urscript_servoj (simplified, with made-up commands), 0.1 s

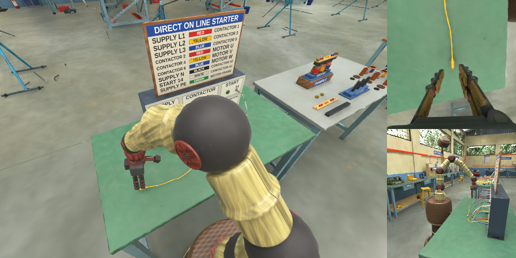R joints -23 0 34 103 11 39 -63, 480 230 79, 3 15 -99, -98 21 0, 42. Torso joints 170. Base. Head -25 46. Camera 49 160 802, 62 -30 -72, -43 -90 0
servoj([-0.4031, 0.0039, 0.5909, 1.7890, 0.1989, 0.6760, -1.1049])
rq_move(174)
set_torso([0.170])
set_base([0.000, 0.000, 0.0000])
set_head([-0.4428, 0.8034])

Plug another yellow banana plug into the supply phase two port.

servoj([-0.4089, 0.0082, 0.5968, 1.7895, 0.2057, 0.6633, -1.1055])
